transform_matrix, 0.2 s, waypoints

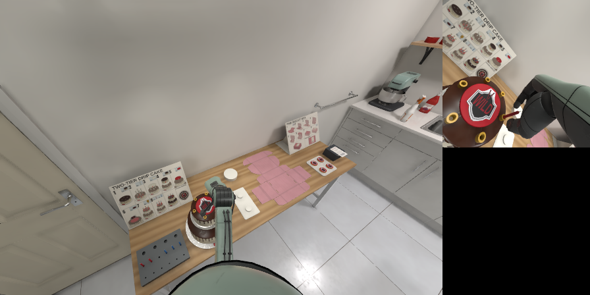R 552 148 1068, 23 -13 -96, 75 66 9, 15, tips 19 32 149, 21 80 150, 8 52 88, -13 48 79. Base. Head 13 42. Camera 112 19 1816, 72 17 -67, 22 -97 0
matrix: -0.622 0.747 0.233 0.552 0.741 0.658 -0.132 0.148 -0.252 0.091 -0.964 1.068; gripper: 0.015; thumb: 0.019 0.032 0.149; index: 0.021 0.080 0.150; middle: 0.008 0.052 0.088; ring: -0.013 0.048 0.079
base: 0.000 0.000 0.000
head: 0.224 0.734

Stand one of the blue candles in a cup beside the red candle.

matrix: -0.623 0.748 0.229 0.552 0.740 0.659 -0.137 0.148 -0.253 0.084 -0.964 1.098; index: 0.020 0.080 0.150; middle: 0.008 0.052 0.090; ring: -0.013 0.049 0.080
base: 0.000 0.000 -0.001
head: 0.223 0.734
